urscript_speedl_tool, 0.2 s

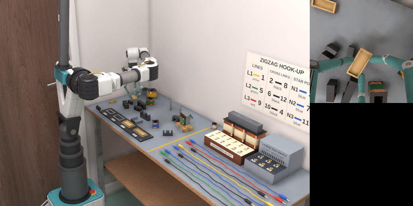R -137 982 2262, 2 100 1, 91 -2 42, 37, tips 0 -24 201, 21 13 200, -22 13 200. Base. Camera 1837, 0 42 91, 100 0 0

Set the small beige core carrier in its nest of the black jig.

speedl(in_tool([-0.148, -0.136, -0.020, -0.07, 0.00, -0.14]), a=5)
rq_move(223)
set_thumb([0.000, 0.000, 0.000])
set_index([0.000, 0.000, 0.000])
set_middle([0.000, 0.000, 0.000])
set_base([0.000, 0.000, 0.00])
